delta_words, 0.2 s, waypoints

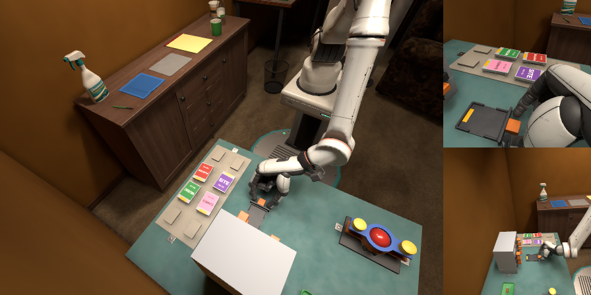R 94 701 318, -27 86 -43, -85 0 53, 19, tips 21 38 176, 21 96 178, 9 61 98, -14 58 87, -31 57 78. Base. Camera 719, -5 78 62, 100 7 0

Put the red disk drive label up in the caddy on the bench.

R left 1 up 11 open 10t500490500i500509500m500500503r500500503l501499505 B500500500
